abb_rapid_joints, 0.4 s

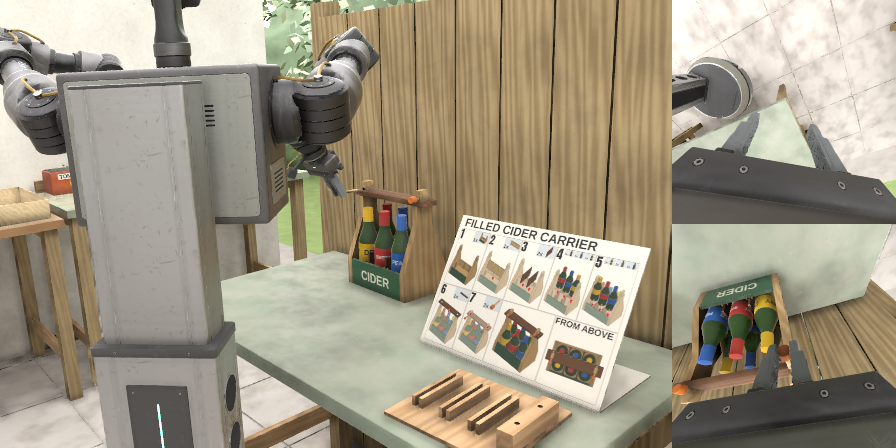R joints 109 7 -127 88 -75 -6 35, 633 -213 272, 36 -38 -85, 73 69 0, 16. L joints 123 44 -123 108 -74 19 69, 499 351 340, 0 0 -100, 99 15 0, 66. Torso joints 773. Camera -1057 -427 592, 96 13 -23, 12 -99 -5
T_ROB_R: MoveAbsJ [108.5,7.2,-127.0,88.1,-74.7,-6.4,35.2], vmax, fine, tool0;
T_ROB_R: g_MoveTo 16.3;
T_ROB_L: MoveAbsJ [123.1,44.2,-123.4,108.3,-74.2,18.9,68.5], vmax, fine, tool0;
T_ROB_L: g_MoveTo 66.3;
Set_torso [773.2];

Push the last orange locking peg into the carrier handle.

T_ROB_R: MoveAbsJ [108.3,8.4,-127.4,87.1,-73.5,-7.0,33.5], vmax, fine, tool0;
T_ROB_R: g_MoveTo 1.4;
